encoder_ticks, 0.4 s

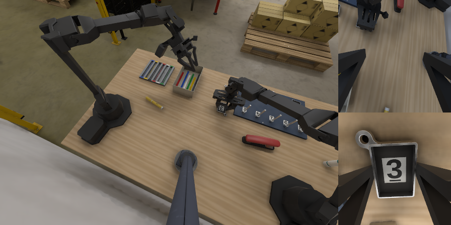R joints 54 36 76 0 67 47, 357 -64 814, 0 0 -100, -11 99 0, 44. L joints 34 -1 97 47 73 130, 312 132 1062, -20 -71 -68, -91 -12 39, 66. Camera -103 29 1449, 41 21 -89, 46 -89 0
2661,2462,2918,2046,2812,2587,44,2430,2033,3151,2583,2881,3530,66

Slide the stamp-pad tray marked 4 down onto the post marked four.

2661,2463,2913,2046,2816,2587,59,2430,2033,3151,2583,2881,3530,66
